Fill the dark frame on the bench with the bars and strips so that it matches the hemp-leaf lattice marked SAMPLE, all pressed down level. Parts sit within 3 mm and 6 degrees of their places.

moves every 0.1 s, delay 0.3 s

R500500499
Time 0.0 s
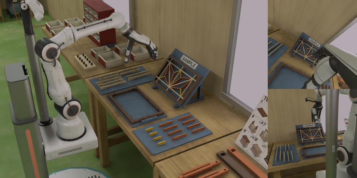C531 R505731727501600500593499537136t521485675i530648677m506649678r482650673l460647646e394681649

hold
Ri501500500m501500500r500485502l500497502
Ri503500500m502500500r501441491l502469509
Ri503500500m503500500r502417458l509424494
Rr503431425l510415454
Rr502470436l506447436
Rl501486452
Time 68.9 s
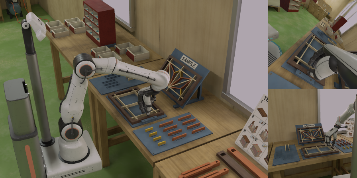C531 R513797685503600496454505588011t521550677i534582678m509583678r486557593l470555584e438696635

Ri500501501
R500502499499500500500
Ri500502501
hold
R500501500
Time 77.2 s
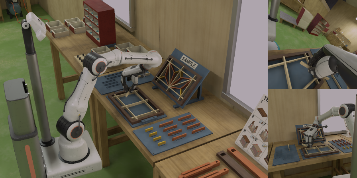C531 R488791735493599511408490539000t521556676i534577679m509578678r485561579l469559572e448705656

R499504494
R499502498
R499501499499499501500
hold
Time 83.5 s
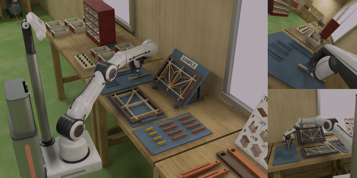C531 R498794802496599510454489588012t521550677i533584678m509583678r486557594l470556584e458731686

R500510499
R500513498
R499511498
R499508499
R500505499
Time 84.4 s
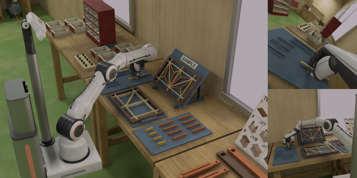C531 R498801802496599510454489588012t521550677i533584678m509583678r486557594l470556584e459732686

hold
Rt501500500
Rt501503500i500496500m500497500
Rt500506500i500494500m500495500
Ri500493500
Rt500505500i500493499m500495500
Rt500502499i500498499m500499500
Rt501513495i499494497m499495497r500500498l500500499
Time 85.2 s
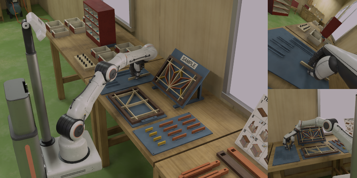C531 R498801802496599510454489588006t521552677i533580679m509580678r486557594l470556584e459732687

Rt503525490i497489495m499490494r500500496l500500496
Rt504532487i496484494m498486492r500500496l501500496
Rm499485493r500500496l501501496
Rt504529488r500500496l501501496
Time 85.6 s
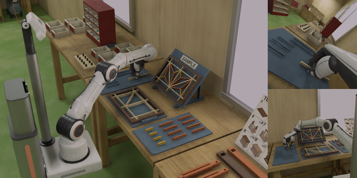C531 R498801802496599510454489588002t521554677i534577678m509578678r486557593l470556584e459732687

Ri497483493r500501496
R500498498m498485492r500501496l500501497
R499495498t503529488r500501496l500501497
R499488498
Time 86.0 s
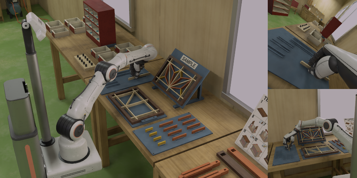C531 R498801802496599510454489588000t521556676i533577679m510578678r486557588l470557579e459732687

R499480497i496484493r499501497l500501497
R497474490500502500500
R495470480500504500500r499502498l500501498
R493474469500506500500
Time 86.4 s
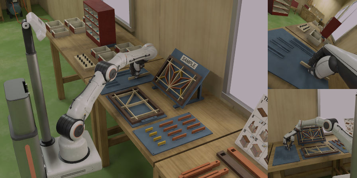C531 R498799802496599510454489588000t521556676i534577678m509578678r486558583l470558575e458731686

R491482461500507500500
R490487456500509500500r500502499
R491489450500510499500
R492492445499511499500
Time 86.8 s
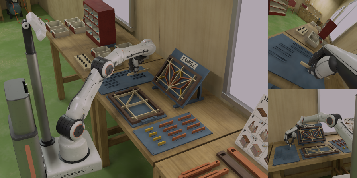C531 R496788794497599511459489591000t521556676i534576678m509578678r486560580l469559573e454720678

R492494440499512500500
R494496437499513500500
R496497435498514499500
R498498435498515499500
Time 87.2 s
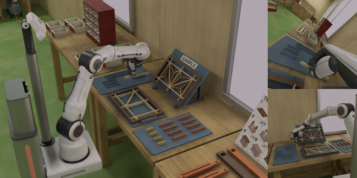C531 R493785776499599512471488595000t521556676i534576678m509578678r486561580l469559572e441703659

R501500436498515500500
R504502434498515500500
R508505435498515500500
R510507437498515500500
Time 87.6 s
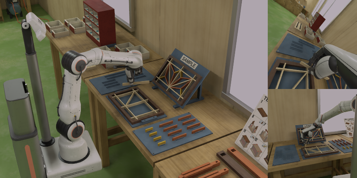C531 R491783749503599513492487599000t521556676i534576678m509578678r486561580l469559572e424694638

R511511448497513499500
R511514460497511499500
R509515475497507500500
R506514485498504500500
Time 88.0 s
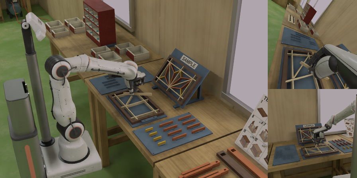C531 R494786717506599513519486597000t521556676i534576678m509578678r486561580l469559572e407693624

R504510493
R501506498
R500503499
R500502499499500500500
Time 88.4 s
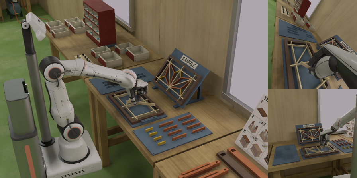C531 R498792705508599510530488594000t521556676i534576678m509578678r486561580l469559572e403693623

hold
hold
R500499500
hold
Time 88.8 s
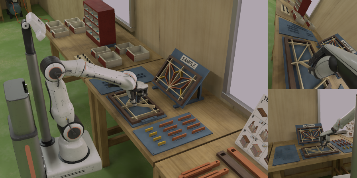C531 R498794704508599509531489595000t521556676i534576678m509578678r486561580l469559572e403693623

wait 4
R500500500
hold
hold
hold
R500505500499502499500
R500509500499503499500
R499509500499502499500
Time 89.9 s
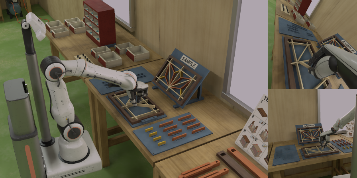C531 R498794704508599509531489595000t521556676i534576678m509578678r486561580l469559572e404693623

R499506500499501498500t505529488i495484493
R498502501
R497500501500500500500
R497500501501500501500
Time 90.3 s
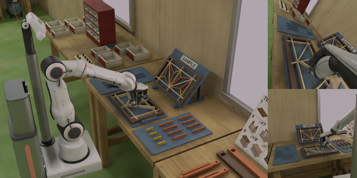C531 R498797704509599507533490594000t521556676i534576678m509578678r486561580l469559572e404693623

R497500502501500502500
R498500501501500503500
R500500500501500503500
R500500498501500503500
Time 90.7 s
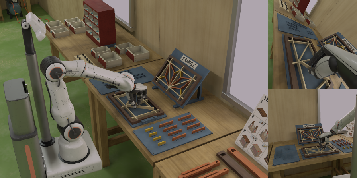C531 R497798705510599507533490594000t521556676i532577678m508577677r486561580l469559572e404693623

R499500496501500503500
R500501497
R501502500
R502504500
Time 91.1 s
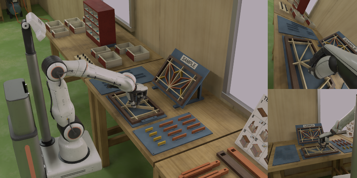C531 R497799705506599508534490594000t520556676i532576678m508578678r486561580l469559572e405693624

R501505499
R501506499
R501505499
R500503499
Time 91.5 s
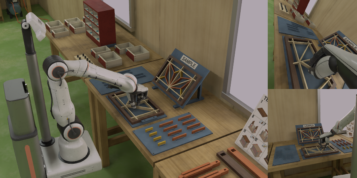C531 R497800705504600509534490594000t521556676i532577678m508577678r486561580l469559572e407693624

hold
hold
Rt504529489i498484494m499485492
Rt503522492i498488495m499488494
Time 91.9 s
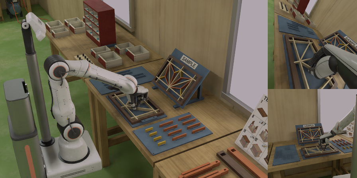C531 R497802705504600509534490594000t521556676i532577678m508577677r486561580l469559572e408693625

Rt501507498i499496499m500496498
R500498500t500500499i499501500m500501500
Rt500499500i499502500m500501500
R500498499t500499500i500502500m500502500
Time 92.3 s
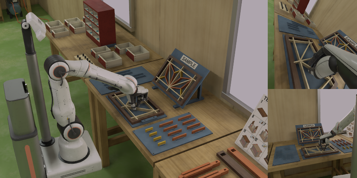C531 R497802705504600509534490594000t521556676i533576678m508577677r486561580l469559572e408693625

R500498499t500499500i500502500m500502500
R500498499t500497500i500503500m500503500
R500497500
R500495499t501498500i500502500r500497504l501498504
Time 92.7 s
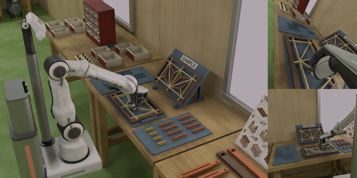C531 R497801705504600509534490594004t520553676i532579678m508579678r486561580l469559572e407693625

R500489499i501502500r500498504l500498504
R502483498500499500500r500497509l501497505
R512481490500494500500i501501500l501499507
R525483481500488500500r500500505
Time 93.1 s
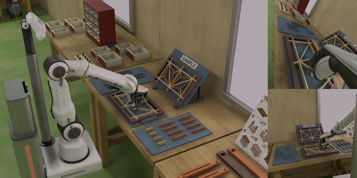C531 R497800705504600509534490594010t520550677i532582678m508582678r486560581l469558573e407693625

R539489472500482500500t500499500r500500503l500500505
R548493465500478501500r500500503
R552497461500476501500
R551500461500477501500r500499502l501500501
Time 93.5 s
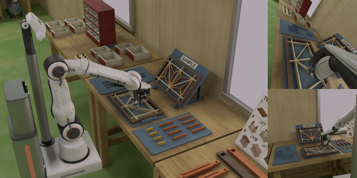C531 R502793701505599509525490596011t521551676i533583678m508583678r486558590l470556581e409693626

R550502463499477501500
R548503464499478502500
R543505467499480501500
R535506473499484501500
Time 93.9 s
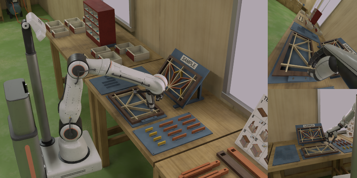C531 R523790685502599511491489599012t521550676i533583678m508583678r486557593l469556584e435695631

R526506481499488501500
R518507487499492500500
R509506493499495500500
R504505496
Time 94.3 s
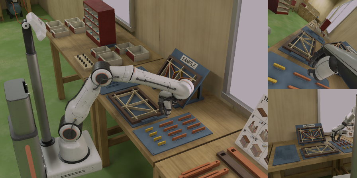C531 R542792671497599511462489592012t521550676i533583678m508583678r486557593l470556584e462707630

R501503499
R500501499
hold
hold
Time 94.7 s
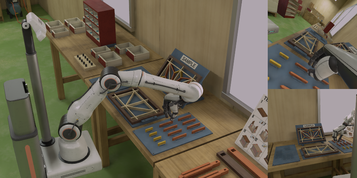C531 R547794668496599510454489588012t521550676i533583678m508583678r486557593l470556584e469712630

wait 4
R498499500
hold
R499499500
hold
hold
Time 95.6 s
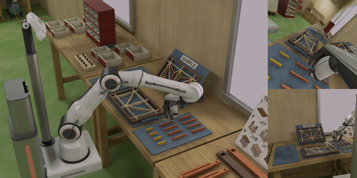C531 R547795668496599510454490588012t521550676i533583678m508583678r486557593l470556584e469712630

R499503500500499500500
R498508499500499499500
R499511499
R499511499
R499509500
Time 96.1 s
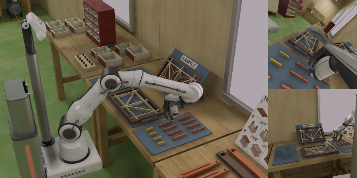C531 R547796668496599510454490588012t521550676i533583678m508583678r486557593l470556584e470713630

R499507500
R499504500
hold
hold
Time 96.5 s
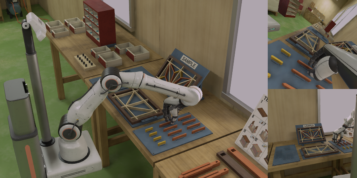C531 R547801668496599510454490588012t521550676i533583678m508583678r486557593l470556584e470713630

Rt500501500i500498500m501499500
R500500499t500504500i500495500m501495500
Ri500494500m500495500
Rt500504500i500494500m500495500
Rt500504500i500494500m500495500
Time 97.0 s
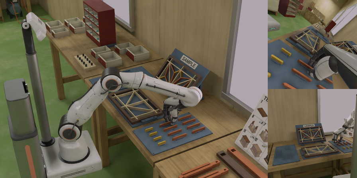C531 R547801668496599510454490588011t521550676i533582678m509582678r486557593l470556584e470713630

R499499500t501508498i499496498m500496498r500500499l500500499
Rt502519493i498491496m499492495r500501496l500500497
Rt504530487i497487493m498488492r500500496l501500496
Ri497486494m498487493r500500496l501501496
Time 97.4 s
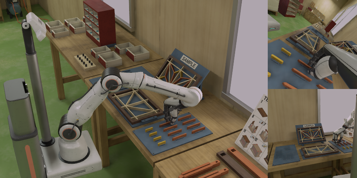C531 R547801668496599510454490588003t521553677i534577679m509577679r486557593l470556584e471713630

Rt504529488i496484494m499485493r500500496l501501496
Rr500500496
R499498500r500501496l500501497
R499497500r500501496l500501497
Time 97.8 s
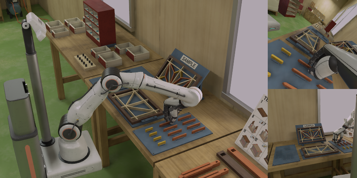C531 R547802668496599510454490588000t521556676i534577678m508577677r486557589l470556580e471713630

R499491500
R499484500r499501497l500501497
R493478507500499500500
R484477517500497500500r499502498l500501498
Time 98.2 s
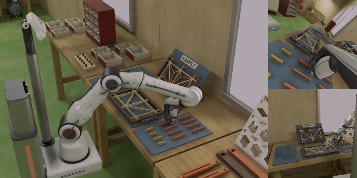C531 R547801668496599510454490588000t521555676i533576678m509576678r486558583l470558576e470713630

R473481531500494499500
R463488542501492499500
R458493549501491499500r500502498
R457495549501491498500
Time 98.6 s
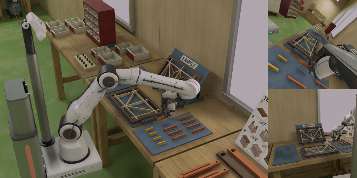C531 R542792673497599510451490586000t521555676i533576678m509576678r486559581l469559573e467710631

R457497549502491499500
R456498550503491499500
R457500549503491499500
R457501549503492500500
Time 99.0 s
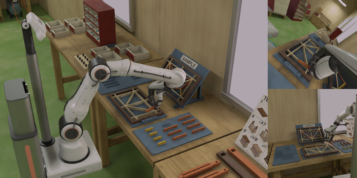C531 R527790691498600510441491580000t521555676i533576678m509576678r486561580l469559573e455704638

R461503544502493500500
R469504535502494499500
R479504524503495500500
R486504516
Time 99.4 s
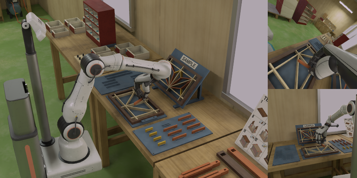C531 R506790716499599512429491570000t521555676i533576678m509576678r486561579l469559572e447701644

R492504508502499500500
R495504503501499500500
R498502501
R500501500
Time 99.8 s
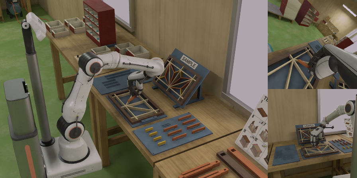C531 R498792726498599513425490566000t521555676i533576678m509576678r486561579l469559572e444700647

R500500499501500500500
hold
hold
hold
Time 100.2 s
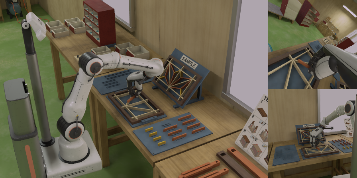C531 R497794727498599513425490565000t521555676i533576678m509576678r486561579l469559572e445701648

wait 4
R500498498
hold
hold
hold
R498505500499500499500
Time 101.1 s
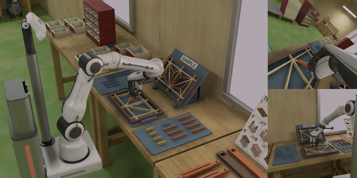C531 R497793726498599514425490565000t521555676i533576678m509576678r486561579l469559572e445701647

R498509500499500498500
R498508499500500497500
R498504497
R497502496
R496501495
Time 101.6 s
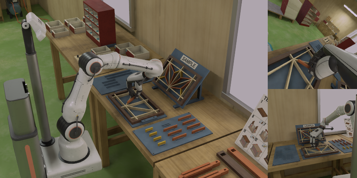C531 R497796727500599513424491565000t521555676i533576678m509576678r486561579l469559572e444701648

R496500494499500501500
R496500495498500502500t503528489
R498503498497500503500
R500505500496500503500
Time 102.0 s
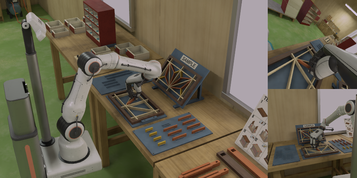C531 R496797726502599513424492565000t521555676i533576678m509576678r486561579l469559572e443700647

R501506501496500503500
R501505501497500503500
R501505500
R500504499
